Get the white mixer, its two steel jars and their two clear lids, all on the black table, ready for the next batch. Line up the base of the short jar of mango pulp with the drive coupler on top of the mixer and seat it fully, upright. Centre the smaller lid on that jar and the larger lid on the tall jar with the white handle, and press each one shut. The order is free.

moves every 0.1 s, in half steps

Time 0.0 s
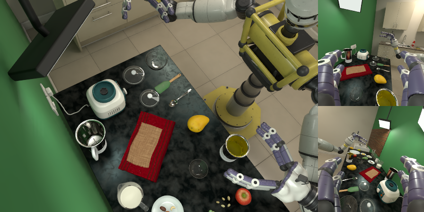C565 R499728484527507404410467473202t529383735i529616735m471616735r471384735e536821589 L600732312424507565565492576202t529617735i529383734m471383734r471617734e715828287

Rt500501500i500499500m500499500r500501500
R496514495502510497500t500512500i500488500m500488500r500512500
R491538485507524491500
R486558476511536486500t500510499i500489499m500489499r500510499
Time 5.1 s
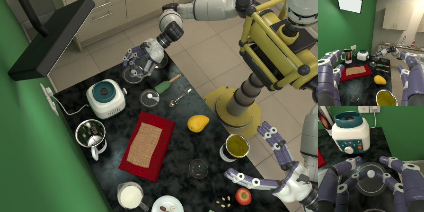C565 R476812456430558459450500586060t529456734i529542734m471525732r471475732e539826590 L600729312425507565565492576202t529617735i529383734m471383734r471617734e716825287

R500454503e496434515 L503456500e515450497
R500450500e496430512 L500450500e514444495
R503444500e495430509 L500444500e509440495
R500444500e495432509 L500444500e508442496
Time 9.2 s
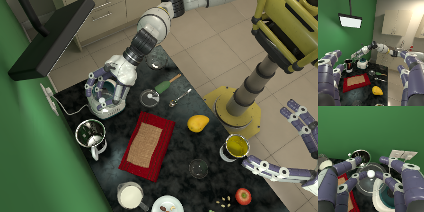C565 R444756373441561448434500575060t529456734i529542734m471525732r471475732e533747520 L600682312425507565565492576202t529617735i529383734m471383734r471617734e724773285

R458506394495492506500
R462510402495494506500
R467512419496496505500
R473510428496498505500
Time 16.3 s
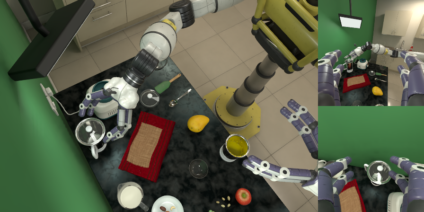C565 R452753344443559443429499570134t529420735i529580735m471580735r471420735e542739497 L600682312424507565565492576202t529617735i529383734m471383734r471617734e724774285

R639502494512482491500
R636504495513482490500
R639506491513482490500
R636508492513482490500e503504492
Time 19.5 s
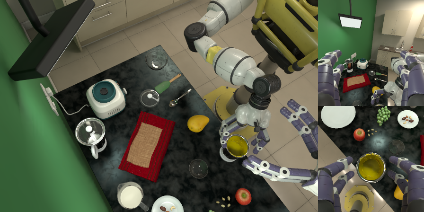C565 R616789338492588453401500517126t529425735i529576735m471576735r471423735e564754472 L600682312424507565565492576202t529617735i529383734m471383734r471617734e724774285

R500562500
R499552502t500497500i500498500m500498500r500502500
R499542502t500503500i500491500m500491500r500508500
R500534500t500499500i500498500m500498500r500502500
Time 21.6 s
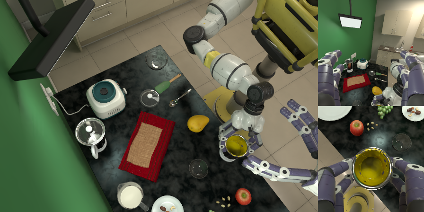C565 R615803338491588453401499517087t529445733i529558734m471556734r471448733e564762474 L600682312424507565565492576202t529617735i529383734m471383734r471617734e724774285

hold
hold
hold
R501498498
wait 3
R495474504
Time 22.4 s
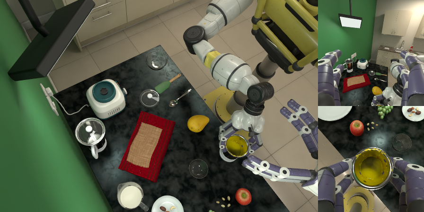C565 R616803338491588453401499517087t529445733i529558734m471556734r471448733e565762474 L600682312424507565565492576202t529617735i529383734m471383734r471617734e724774285

R487450507
R473420512e484466505
R461406518e478458508
R442396523e468450518
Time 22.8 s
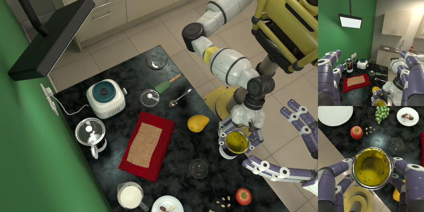C565 R611790340492588453401500517087t529445733i529558734m471555734r471448733e561756475 L600682312424507565565492576202t529617735i529383734m471383734r471617734e724774285

R423398531e462446526
R405414540e455456541
R393428546e452466552
R383448549500504500500
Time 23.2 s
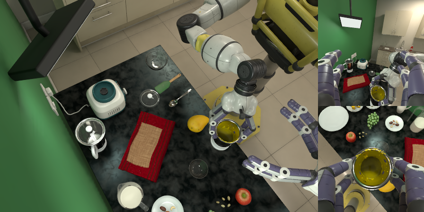C565 R594772347492588453401500517087t529445733i529558734m471555734r471448733e553748483 L600682312424507565564492576202t529617735i529383734m471383734r471617734e724774285

R378460549500506500500
R377470551502510501500
R379474551502514501500e464486556
R379474551502518501500e468488554
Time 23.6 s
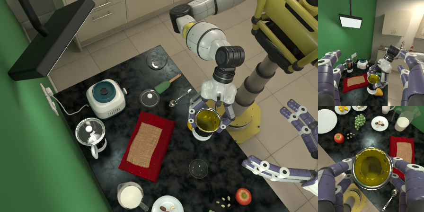C565 R568766357490588453403501522087t529445733i529558734m471555734r471448733e543745496 L600682312424507565564492576202t529617735i529383734m471383734r471617734e724774285

R379474551502518501500e470488555
R379472551500516503500e471482553
R378472552500516503500e473482555
R378472552500516503500e475480552
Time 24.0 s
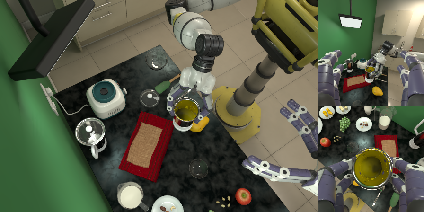C565 R543761367485588455406501533087t529445733i529558734m471555734r471448733e537743508 L600682312424507565564492576202t529617735i529383734m471383734r471617734e724774285

R379472551502516501500e479480547
R381474549502518501500
R379476551500518503500
R381480552500516503500
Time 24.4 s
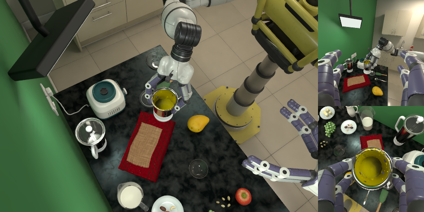C565 R518756377481588457410501543087t529445733i529558734m471555734r471448733e533739517 L600682312424507565564492576202t529617735i529383734m471383734r471617734e724774285

R378480552500516503500
R381484552499516502500
R381488552498516503500e489492530
R378492552499518504500
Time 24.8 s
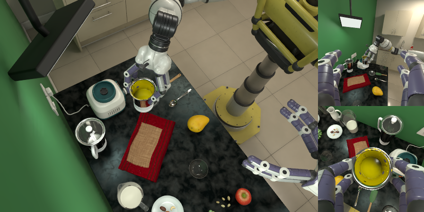C565 R493754388477588460415501552087t529445733i529558734m471555734r471448733e530735524 L600682312424507565564492576202t529617735i529383734m471383734r471617734e724774285

R379494551499518504500
R381496549499518504500
R385496550499516504500
R390498546499514504500
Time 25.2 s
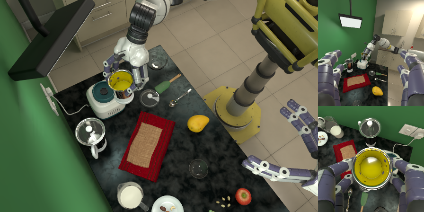C565 R468753398472588462421501561087t529445733i529558734m471555734r471448733e529732528 L600682312424507565564492576202t529617735i529383734m471383734r471617734e724774285

R401502542499514504500
R415504535499512504500
R431502527501512506500
R444500523501510506500
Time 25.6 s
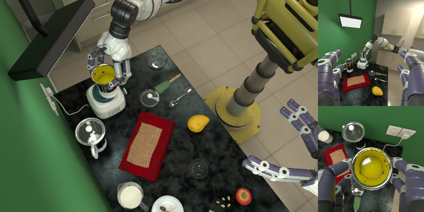C565 R449755406470589465426502567087t529445733i529558734m471555734r471448733e529728529 L600682312424507565565492576202t529617735i529383734m471383734r471617734e724774285

R459502516
R477500510499504504500
hold
hold
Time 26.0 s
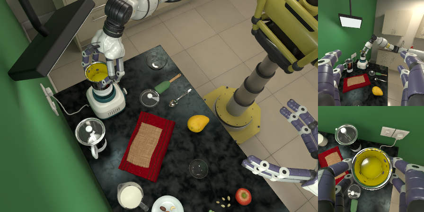C565 R443755409468588465428501570087t529445733i529558734m471555734r471448733e529728529 L600682312424507565565492576202t529617735i529383734m471383734r471617734e724774285

hold
hold
hold
R502502497503500502500
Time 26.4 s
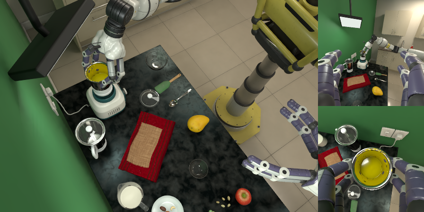C565 R443755408467588466428500570087t529445733i529558734m471555734r471448733e529728529 L600682312424507565565492576202t529617735i529383734m471383734r471617734e724774285

R504506495506500502500
R505512494506500502500e504506485
R501514498
R502518501
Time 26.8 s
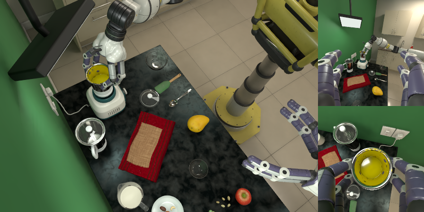C565 R444758407466589469428497570087t529445733i529558734m471555734r471448733e529729527 L600682312424507565565492576202t529617735i529383734m471383734r471617734e724774285

R500516503
R502516501
R502516501
R500516500
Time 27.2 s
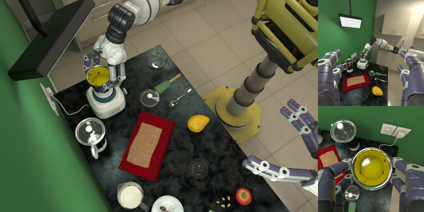C565 R444762408466589469428497570087t529445733i529558734m471555734r471448733e529731528 L600682312424507565565492576202t529617735i529383734m471383734r471617734e724774285

R500516500
R501514498
R503514500
hold
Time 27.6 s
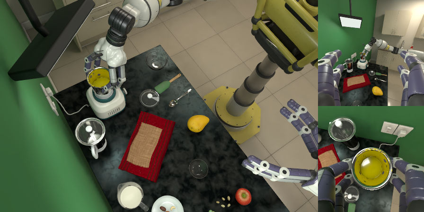C565 R443766408466588469428497570087t529445733i529558734m471555734r471448733e529733529 L600682312424507565565492576202t529617735i529383734m471383734r471617734e724774285

hold
hold
R500500500t500511499i500476495m500479496r500516498
R500496500t500504500i500492499m500493499r500506500
Rt500499500i500501500m500501500r500499500
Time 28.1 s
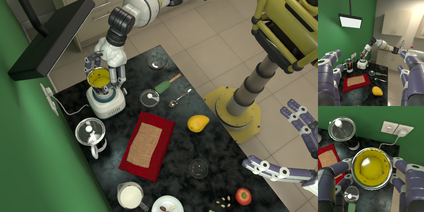C565 R444766408466589469428497570089t529444733i529559735m471556734r471447734e529733529 L600682312424507565565492576202t529617735i529383734m471383734r471617734e724774285

R500496500t500497500i500503500m500503500r500497500
Rt500496500i500504500m500504500r500495500
R500494500t500483500i500516500m500517500r500479500
R500490500t500473500i500523499m500524500r500474500
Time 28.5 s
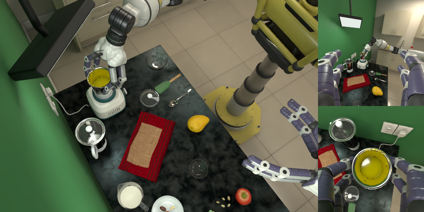C565 R444765408466588468428497570114t529431734i529570735m471568735r471434734e529733529 L600682312424507565565492576202t529617735i529383734m471383734r471617734e724774285

R500482500t500481501i500516500m500518500
R500472500t500494501i500506500m500508500r500491500
R500460500
R500446500
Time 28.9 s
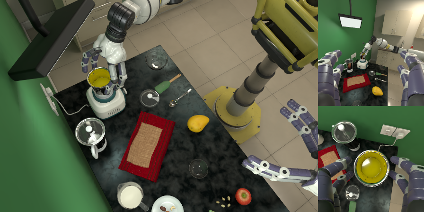C565 R444759408466588468428497570137t529419735i529581735m471581735r471419734e529730528 L600682312424507565565492576202t529617735i529383734m471383734r471617734e724774285

R503436500
R516426502
R535424507e500472503
R574446512
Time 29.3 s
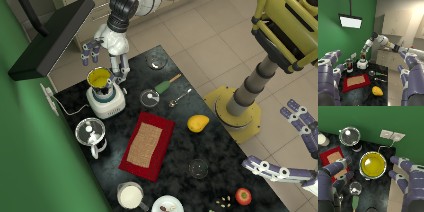C565 R449744409465588468428497570136t529419735i529581735m471581735r471419734e529722527 L600682312424507565565492576202t529617735i529383734m471383734r471617734e724774285

R606476517498502499500
R625502519
R629512520
R626532517501500496500e496546535
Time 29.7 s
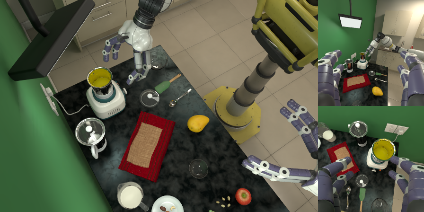C565 R474743413462587467430497571136t529419735i529581735m471581735r471419734e527729539 L600682312424507565565492576202t529617735i529383734m471383734r471617734e724774285

R615558516e499558527
R591592510502500491500
R563614506
R543628500502498491500
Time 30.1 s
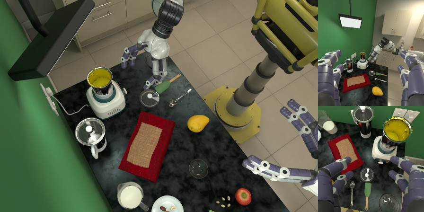C565 R491762415463587467431498572136t529419735i529581735m471581735r471419734e527742546 L600682312424507565565492576202t529617735i529383734m471383734r471617734e724774285

R528632499501500493500
R521626499e513574523
R524622498e515574519
R525610497
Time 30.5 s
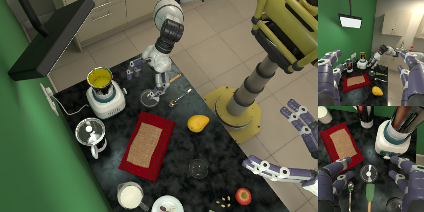C565 R496787414465588467431499572136t529419735i529581735m471581735r471419734e529757550 L600682312424507565565492576202t529617735i529383734m471383734r471617734e724774285

R522592497498500499500
R521576499
R517562498
R511536499
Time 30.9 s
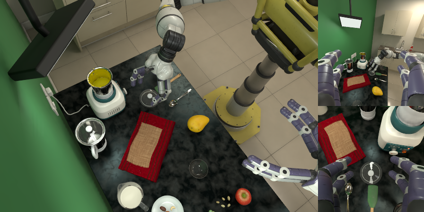C565 R500802414465587467431500573136t529419735i529581735m471581735r471419734e532766553 L600682312424507565565492576202t529617735i529383734m471383734r471617734e724774285

hold
hold
hold
hold
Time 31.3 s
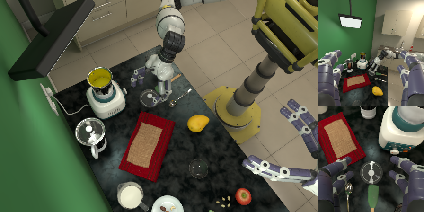C565 R501802414465587466431500572136t529419735i529581735m471581735r471419734e532767554 L600682312424507565565492576202t529617735i529383734m471383734r471617734e724774285

hold
R499500502
R497502500
hold
hold
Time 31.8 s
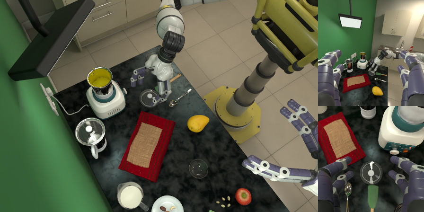C565 R500803414465588467431500572136t529419735i529581735m471581735r471419734e532767554 L600682312424507565565492576202t529617735i529383734m471383734r471617734e724774285

hold
R502522501t500509500i500494500m500494500r500507501
R500546500t500515500i500488500m500488500r500513501
R500562500i500488500m500488500r500512500
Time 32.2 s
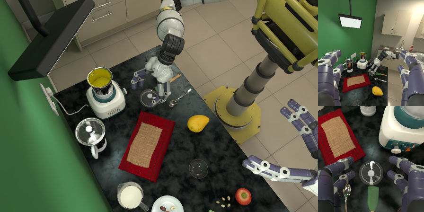C565 R500809414465588467431500573116t529431735i529573735m471573735r471428735e533769554 L600682312424507565565492576202t529617735i529383734m471383734r471617734e724774285

R500556500t500505500i500488500m500488500r500511500
R502546501t500501500i500489500m500490500r500505500
R500536503t500503500i500495500m500495500r500505500
R500520500t500504500i500496500m500496500r500505500
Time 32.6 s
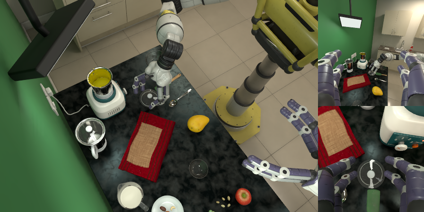C565 R500818414465588467431500573102t529435735i529562735m471562735r471436735e534773556 L600682312424507565565492576202t529617735i529383734m471383734r471617734e724774285

Rt500505500
Rt500501500r500501500
Rt500504499i500493499m500493499r500506499
Rt500505499i500491499m500490500r500510500
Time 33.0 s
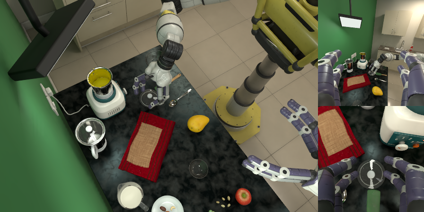C565 R500818414465587466431500572092t529439734i529557734m471557734r471442734e534773556 L600682312424507565565492576202t529617735i529383734m471383734r471617734e724774285

Rm500495502r500505502
Rt500503500m500489499r500512499
Rm500488498r500512498
Rm500488498r500512498
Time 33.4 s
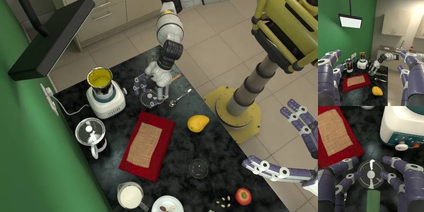C565 R500818414465587466431500572083t529443734i529552734m471544733r471455734e534773556 L600682312424507565565492576202t529617735i529383734m471383734r471617734e724774285

Rm500490499r500510499
Rm500491499r500510499
Rm500491499r500510499
Rm500491499r500509499
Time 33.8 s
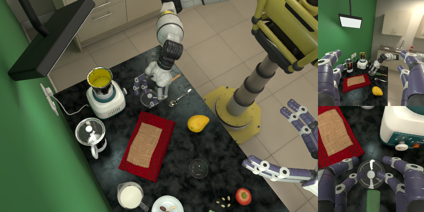C565 R500818414465587466431500572083t529443734i529552734m471533732r471467733e534773556 L600682312424507565565492576202t529617735i529383734m471383734r471617734e724774285

Rm500491499r500509499
Rm500491498r500509498
Rm500491498r500510498
Rm500491498r500510497
R500498500m500491498r500510497
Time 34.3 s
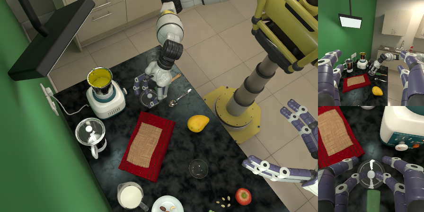C565 R500817414465588466431500572083t529443734i529552734m471526732r471474732e534773556 L600682312424507565565492576202t529617735i529383734m471383734r471617734e724774285

R499476502
R497450500e493482492
R494418498m500491497e489468484
R497402498
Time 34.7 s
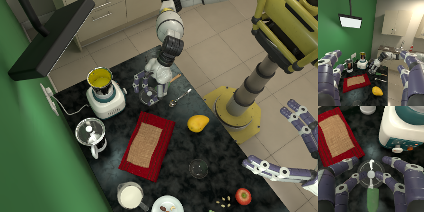C565 R500808414465587466431500572083t529443734i529552734m471526732r471475732e533770555 L600682312424507565565492576202t529617735i529383734m471383734r471617734e724774285

R492384497
R493374499
R491366498502502501500
R490362497e484426462
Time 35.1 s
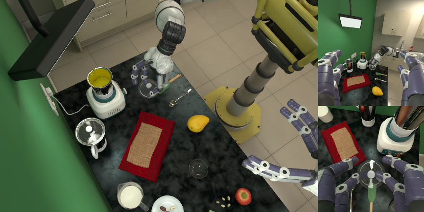C565 R498784414464587466431500573083t529443734i529552734m471526732r471475732e529757551 L600682312424507565565492576202t529617735i529383734m471383734r471617734e724774285

R492364497501504498500e488428460
R492368497e491428460
R484366498
R477368494502502501500
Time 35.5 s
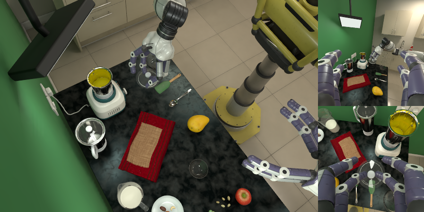C565 R496756413465588467432501574083t529443734i529552734m471526732r471475732e527742543 L600682312424507565565492576202t529617735i529383734m471383734r471617734e724774285

R456378491
R433396488
R404434486499502502500
R381466483498504503500e506464467
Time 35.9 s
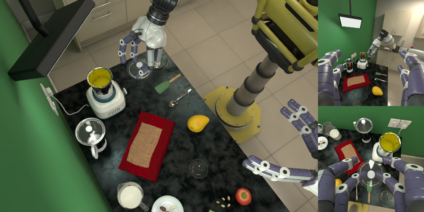C565 R483735411466588468433500574083t529443734i529552734m471526732r471475732e528725535 L600682312424507565565492576202t529617735i529383734m471383734r471617734e724774285

R374496480
R371506480498504506500
R384512483
R394512486
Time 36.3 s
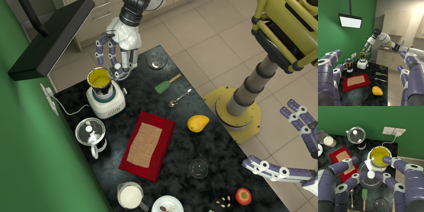C565 R458735407467589469433501575083t529443734i529552734m471526732r471475732e530718525 L600682312424507565565492576202t529617735i529383734m471383734r471617734e724774285

R409514487495504509500
R420514489
R435512490
R448508492
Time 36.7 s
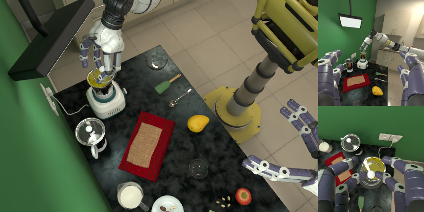C565 R442738404467589469434502575083t529443734i529552734m471526732r471475732e533713517 L600682312424507565565492576202t529617735i529383734m471383734r471617734e724774285

R468506495
hold
hold
hold
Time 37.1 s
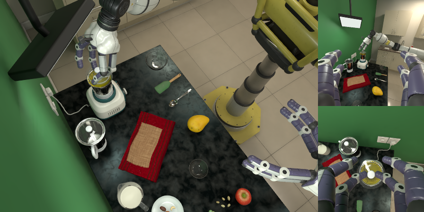C565 R438738404464588468435501576083t529443734i529552734m471526732r471475732e533713516 L600682312424507565565492576202t529617735i529383734m471383734r471617734e724774285

hold
hold
hold
R501500498
hold
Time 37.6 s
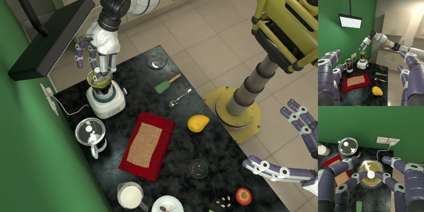C565 R438738404463587468435500576083t529443734i529552734m471526732r471475732e533713517 L600682312424507565565492576202t529617735i529383734m471383734r471617734e724774285

hold
hold
R500504500
R500508500
R500512500
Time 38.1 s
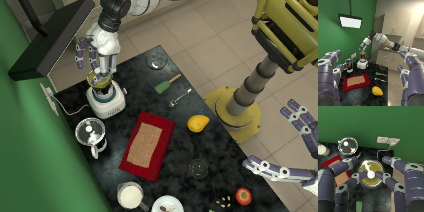C565 R438740404463587468435500576083t529443734i529552734m471526732r471475732e533714517 L600682312424507565565492576202t529617735i529383734m471383734r471617734e724774285

R500512500
R500514500
R500516500
R500518500
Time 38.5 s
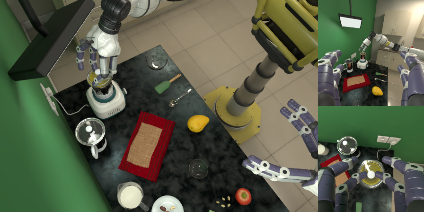C565 R438743404463587468435500576083t529443734i529552734m471526732r471475732e533716518 L600682312424507565565492576202t529617735i529383734m471383734r471617734e724774285

R500518500
R500518500e499518502
R500516500
R500510500
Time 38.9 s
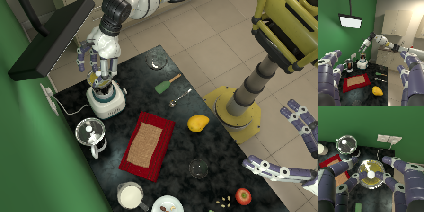C565 R438745404463587468435500576083t529443734i529552734m471526732r471475732e532719518 L600682312424507565565492576202t529617735i529383734m471383734r471617734e724774285

hold
hold
R499510502
R499514502
R499518502
R500522500
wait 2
